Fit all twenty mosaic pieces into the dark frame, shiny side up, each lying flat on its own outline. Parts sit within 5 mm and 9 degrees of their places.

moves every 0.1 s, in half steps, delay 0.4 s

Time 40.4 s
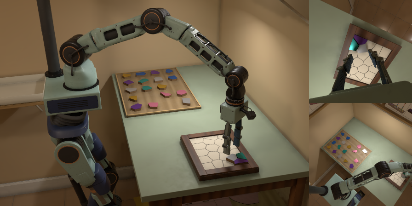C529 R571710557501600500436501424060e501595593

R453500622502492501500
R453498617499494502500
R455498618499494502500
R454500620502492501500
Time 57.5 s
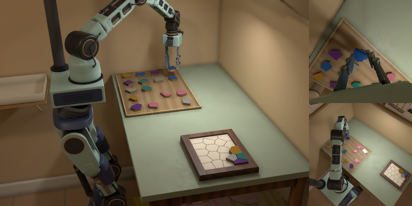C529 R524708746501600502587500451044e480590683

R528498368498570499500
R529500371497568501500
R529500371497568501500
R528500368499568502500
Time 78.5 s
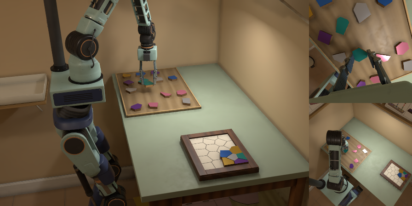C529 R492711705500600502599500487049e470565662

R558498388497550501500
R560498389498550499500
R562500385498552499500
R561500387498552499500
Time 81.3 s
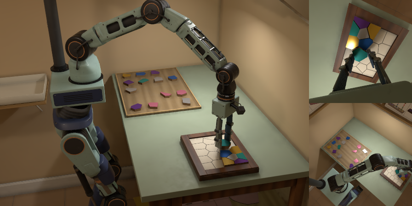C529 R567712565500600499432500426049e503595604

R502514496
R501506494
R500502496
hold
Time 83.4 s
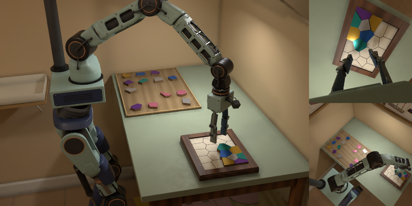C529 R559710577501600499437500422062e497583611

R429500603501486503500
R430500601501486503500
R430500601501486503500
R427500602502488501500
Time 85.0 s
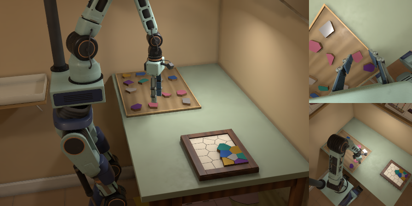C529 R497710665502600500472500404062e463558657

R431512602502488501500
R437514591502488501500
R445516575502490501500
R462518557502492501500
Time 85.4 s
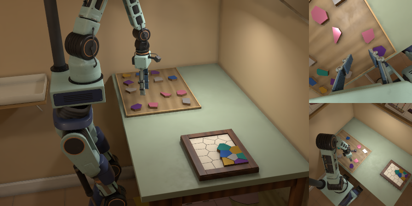C529 R481710687501600500483500401062e453560669

R476520537
R487514520502498501500
R495506506
hold
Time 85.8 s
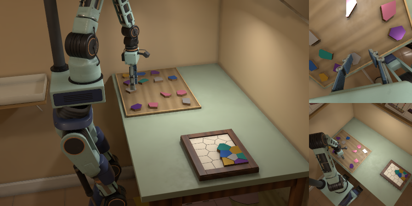C529 R468714705501600500491500400062e445564679

hold
R499512502502498501496
R496524503502496501491
R497526501
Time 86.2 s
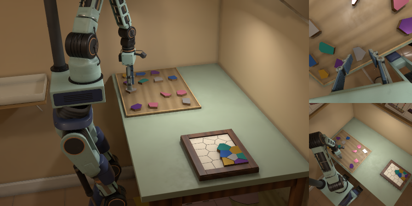C529 R465716709501600501492501400062e445565682

R499518502
R500512500
hold
hold
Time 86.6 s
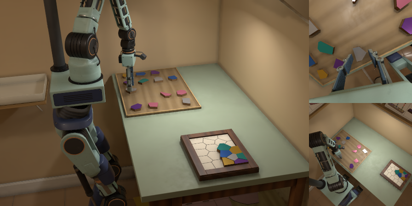C529 R465720710500600501494501400053e447568684

R500500500500500500489
hold
hold
hold
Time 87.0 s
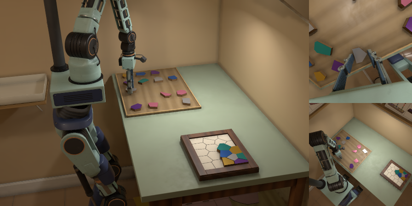C529 R465722710500600501494501400053e448569685

R500496500
R500482500500500500495
R501468498500502500500
R509460487500504500500
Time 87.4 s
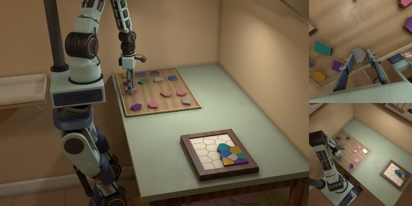C529 R465722710500600501494501400046e448569685

R522460471500508500500
R545464444500516500500
R565470423500522500500
R576478404499526502500
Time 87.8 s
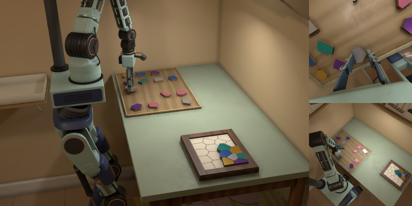C529 R465717709500600502493502400045e446565681

R580486397499528502500
R580492397497528501500
R582496398498528499500
R582498398498528499500
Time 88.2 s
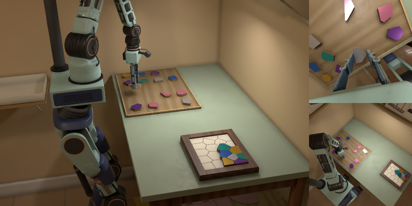C529 R476709696500600502480502402045e452559668

R582500398498528499500
R582500398498530499500
R583500396498530499500
R582502398498528499500
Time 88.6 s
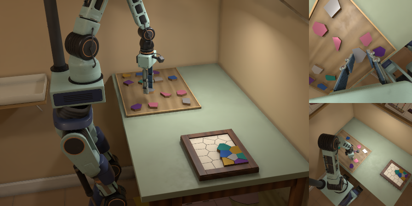C529 R494708673500600502460502408045e463558657

R584502399498528499500
R581502400498528499500
R582500398498528499500
R582500398498528499500
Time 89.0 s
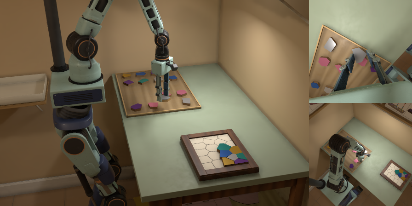C529 R513708651500600502441501419045e473561647

R585502397498528499500
R585502397499528497500
R582502398499528497500
R582502398499530497500
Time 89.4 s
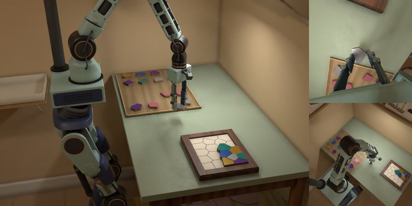C529 R531708629500600501425500434045e484567639

R584504399499528497500
R585506397499528497500
R581508400498528499500
R568510416499524497500
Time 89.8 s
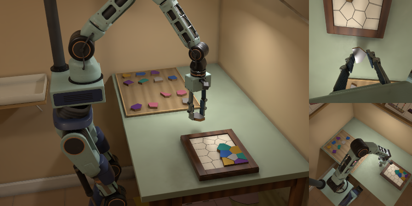C529 R549708606500600501413500451045e494577630

R558514431499520497500
R539516455499512497500
R523516473499508497500
R510508489
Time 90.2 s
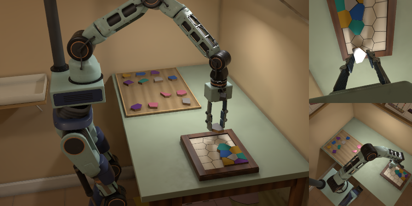C529 R567709585499600501404500471045e504593619

R504502497
hold
hold
R498504504497498501500
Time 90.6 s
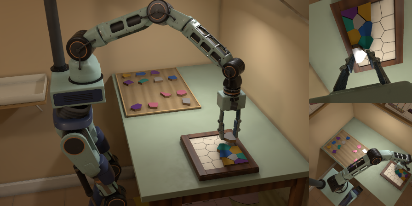C529 R574713575500600501402501480045e508601614

R495510504
R496516503
R500518500
R503512495
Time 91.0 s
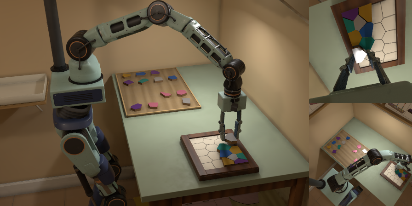C529 R574713576501600500402501479045e508600615

R503506490
R501502489
R501500494
R502500496
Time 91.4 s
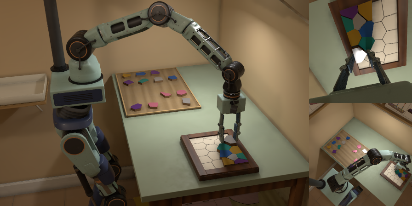C529 R574716576501600499402500479045e508602615

hold
hold
R498500499500500500510
R500500500500500500505
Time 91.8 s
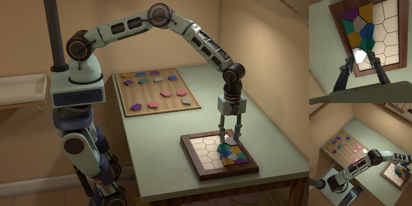C529 R574716574501600499402500479045e508603614

R500500500
hold
R500496500
R500482500
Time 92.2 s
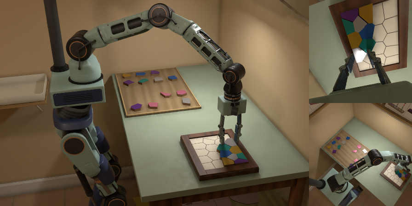C529 R574717574501600499402500479051e508603613

R499468502500500500512
R494470515500496500500
R489478535499490502500
R480486569499480502500
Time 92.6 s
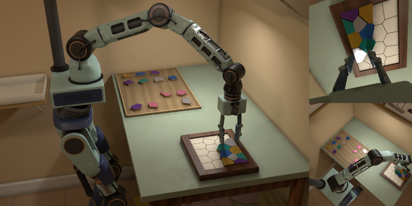C529 R574715574501600499402500479051e508602614

R471488595500472500500e482450561
R464492614502468501500
R463496618501466503500
R462500622501464503500
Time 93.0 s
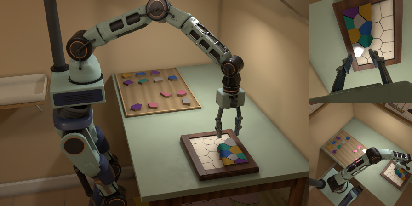C529 R572710582501600499404500471063e506595619

R462500622500464500500
R462500622500464500500
R462500622501464503500
R462500622501464503500
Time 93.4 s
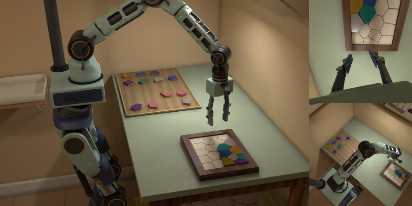C529 R564709607500600499415500448063e500584633

R463500620502464501500
R463500623502464501500
R463500620501466503500
R463500620500466500500
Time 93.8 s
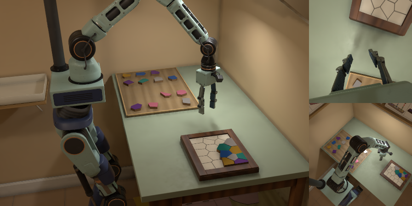C529 R555709634500600499432500427063e493578644

R463500620502464501500
R462500622502464501500
R464500621502464501500
R462502622500464500500
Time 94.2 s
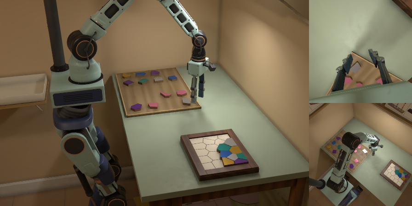C529 R547709660501600500454500411063e487575655

R463502620500466500500
R463502620502466501500
R463502623502464501500
R463504620500464500500
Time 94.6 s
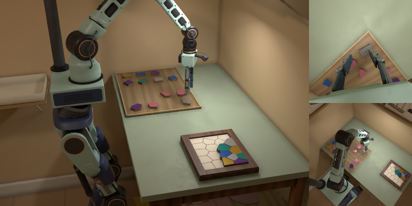C529 R538709687500600500480500402063e481576666

R462506622502464501500
R463510623503464499500
R464512617503466499500
R468516601500472500500
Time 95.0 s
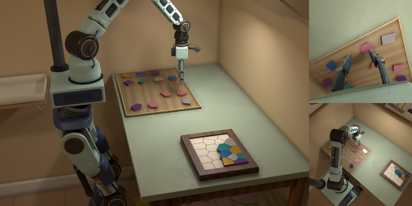C529 R530709713500600500507500400063e477580677

R476518582502476501500
R486520553503484499500
R491518531503490499500
R494510515
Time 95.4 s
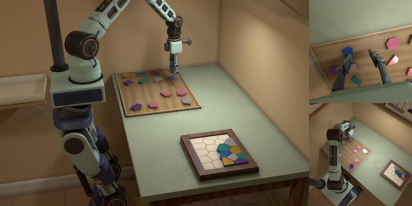C529 R522712739500600500531500405063e474589688

hold
R500500500
hold
R500504500500500500496
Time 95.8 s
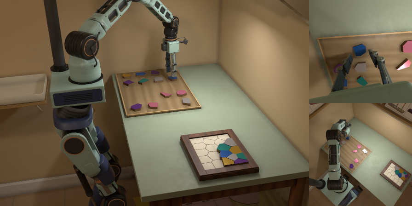C529 R520715747500600501540501408063e474594692

R502514496
R504526493501502498492
R505528494
R502522496500500500500
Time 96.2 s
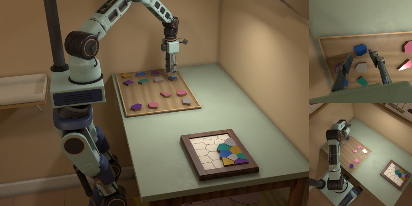C529 R520716747500600501539501408062e474595692

R500512500
hold
hold
R500500500500500500488
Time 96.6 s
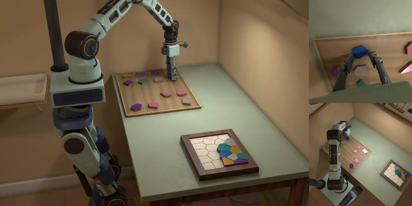C529 R520721746500600501539501408054e475597692

hold
hold
hold
R500496500
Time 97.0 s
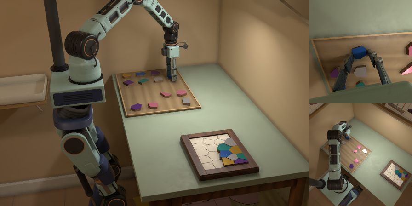C529 R520722746500600501539501408054e475598692

R500482500500500500495
R501466498
R504460484500502500500
R509460464500506500500
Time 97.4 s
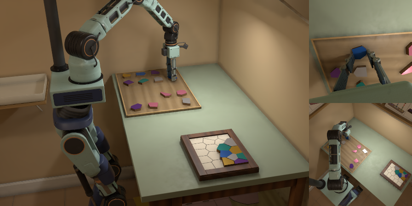C529 R520721746500600501539501408046e475597692

R518466430500512500500
R526470401499518502500
R528478384499520502500
R532486377497522501500
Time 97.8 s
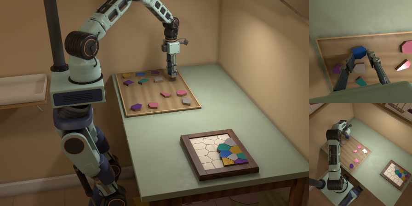C529 R521714742501600501537501407046e474591689

R532492373497522501500
R531496374499522502500
R531498374499522502500
R532498373498522499500
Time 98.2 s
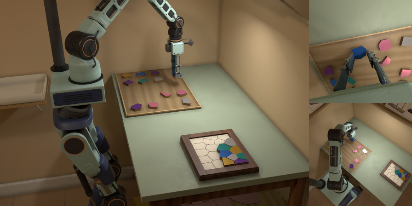C529 R527709718501600501523501403046e476580677

R532498373498522499500
R530498376499520502500e517490450
R530500376499520502500
R533500375498522499500
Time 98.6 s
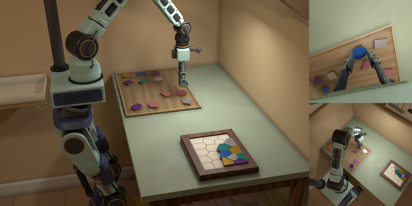C529 R535708691501600501507501400046e480574664

R532500373498522499500
R531500374498522499500
R531500374498522499500
R531500374498522499500
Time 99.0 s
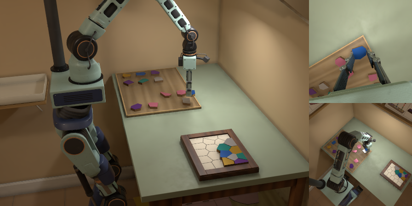C529 R542708663501600501491501400046e485572653

R531502374500522500500
R534502373500522500500
R533502375498520499500
R531502374498522499500
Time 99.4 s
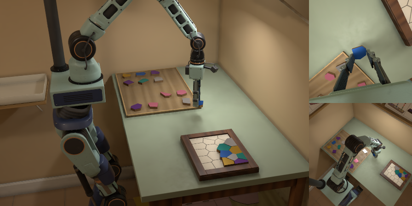C529 R549708636501600500474500403046e490573640

R532504373498522499500
R532508377498520499500
R526510397498518499500
R522512414498516499500
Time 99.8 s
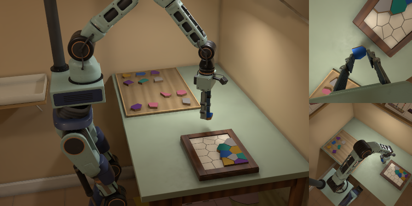C529 R556708608500600500459500409046e495578627

R514514442499510497500
R510516467499506497500
R505510487
hold
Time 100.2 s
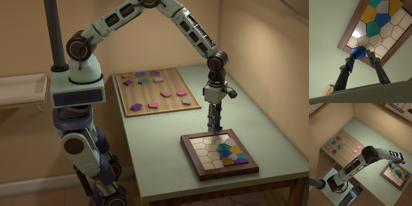C529 R562710585500600499447499416046e500586615

hold
hold
R504504502502498501500
R504512505
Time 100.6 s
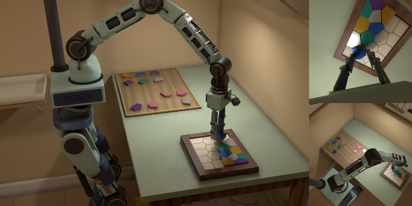C529 R563713580501600499444500417046e501588613

R503520504
R501524503
R502520496
R503512495
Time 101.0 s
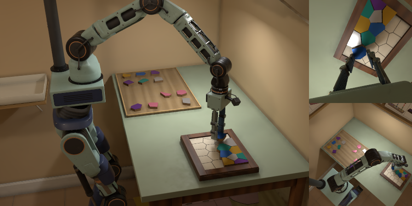C529 R564714581501600500445500416046e502590612

R503504495
hold
R501500498
hold
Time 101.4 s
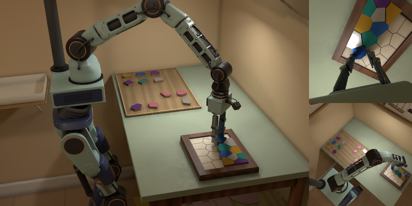C529 R564718580501600500445500417046e503592612

hold
hold
R500500500502500501510
R500500500502500501505
R500502500500500500500
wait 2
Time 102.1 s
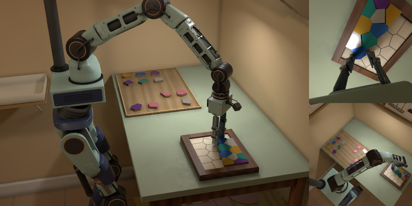C529 R564718580501600500445500416046e503593611

hold
hold
hold
R500490500
